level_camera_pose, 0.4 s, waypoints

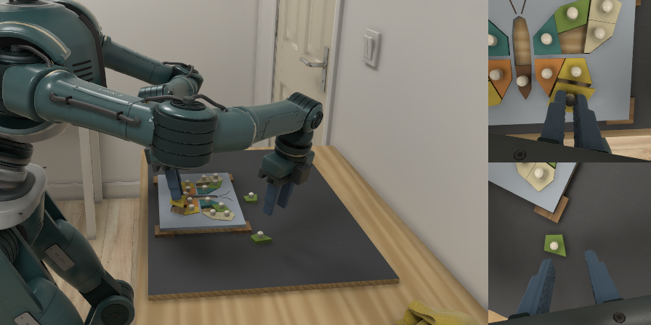R 82 479 970, -16 98 14, 66 0 75, 36. L -128 502 1062, 20 98 -1, -8 0 -100, 11. Base. Camera 571, 1 37 93, 100 -4 0
R520620493484598514566500575036 L468625516520598499492500400011 B500500500

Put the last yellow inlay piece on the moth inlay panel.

L468626516518598497492498400000
